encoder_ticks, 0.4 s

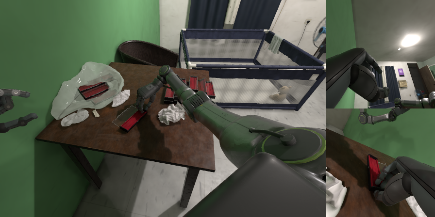R joints 50 30 38 80 -99 -98, 737 -325 779, 4 31 -95, -5 95 31, 15, tips 17 39 148, 28 71 149, 7 71 149, -11 48 79, -25 47 71. L joints 30 20 107 115 -52 -31, 590 86 1111, -1 -98 -19, -33 19 -93, 27, tips 18 -24 148, 18 -86 149, 7 -52 88, -12 -48 79, -25 -46 71. Torso joints 647. Camera 125 -48 1382, 61 -42 -67, -56 -83 0
2620,2393,2482,2958,921,934,15,17,39,148,28,71,149,7,71,149,-11,48,79,-25,47,71,2391,2274,3266,3360,1455,1696,27,18,-24,148,18,-86,149,7,-52,88,-12,-48,79,-25,-46,71,647

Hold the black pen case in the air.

2620,2391,2475,2960,923,929,6,18,39,148,28,63,150,7,62,149,-11,48,78,-25,47,72,2392,2274,3266,3359,1455,1696,27,18,-24,148,18,-86,149,7,-52,88,-12,-48,79,-25,-46,71,647
